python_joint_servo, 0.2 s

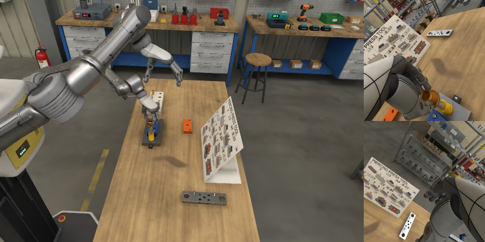R joints 121 23 -68 51 -100 92 -127, 659 130 572, 0 0 -100, 100 0 0, 104, tips 9 -10 133, 25 112 135, 7 113 135, -11 113 131. L joints 26 83 -37 125 65 -48 23, 563 372 166, -1 0 -100, -87 49 0, 21, tips 15 -31 134, 26 -68 135, 7 -68 136, -11 -46 60. Torso joints 835. Base. Camera 743 -683 1031, 0 78 -63, 100 3 3
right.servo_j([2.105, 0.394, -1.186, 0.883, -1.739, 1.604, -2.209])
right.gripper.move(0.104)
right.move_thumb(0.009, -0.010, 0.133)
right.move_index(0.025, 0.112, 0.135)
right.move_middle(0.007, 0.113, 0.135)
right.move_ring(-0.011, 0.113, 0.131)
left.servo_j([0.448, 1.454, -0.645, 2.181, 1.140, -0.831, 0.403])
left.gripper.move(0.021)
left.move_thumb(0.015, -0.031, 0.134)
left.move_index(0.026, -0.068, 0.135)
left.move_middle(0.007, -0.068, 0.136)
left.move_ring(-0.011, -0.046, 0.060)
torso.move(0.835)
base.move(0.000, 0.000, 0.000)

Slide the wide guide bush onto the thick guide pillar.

right.servo_j([2.105, 0.396, -1.186, 0.885, -1.739, 1.605, -2.208])
left.servo_j([0.447, 1.454, -0.646, 2.181, 1.140, -0.830, 0.403])
left.gripper.move(0.007)
left.move_thumb(0.016, -0.045, 0.131)
left.move_index(0.025, -0.063, 0.133)
left.move_middle(0.006, -0.060, 0.133)
